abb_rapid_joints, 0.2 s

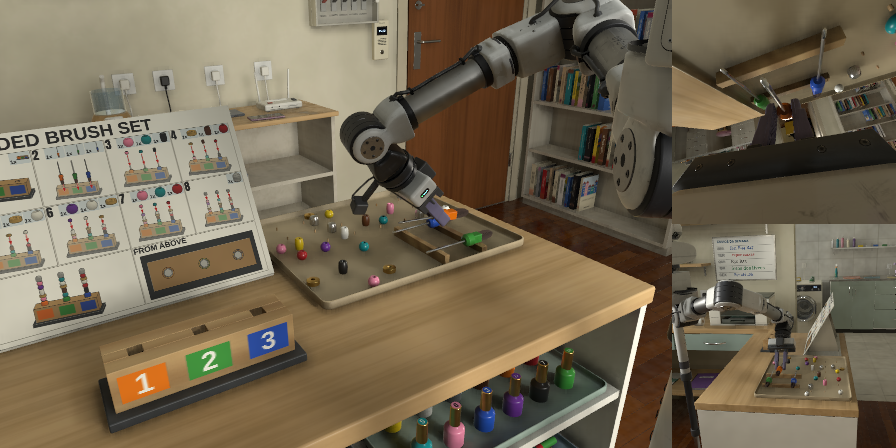R joints 41 110 -110 118 85 -104 -13, 660 -57 67, 2 -68 -73, 100 -5 7, 21. Torso joints 655. Base. Camera -18 516 426, 81 -44 -39, -49 -87 -3
MoveAbsJ [41.4,109.6,-110.0,118.3,85.1,-104.5,-12.6], vmax, fine, tool0;
g_MoveTo 20.8;
Set_torso [655.3];
Set_base [0.0,0.0,0.0];

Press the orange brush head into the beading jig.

MoveAbsJ [40.2,109.7,-105.3,120.3,89.9,-103.5,-2.0], vmax, fine, tool0;
g_MoveTo 8.8;
Set_base [-0.1,0.1,0.0];
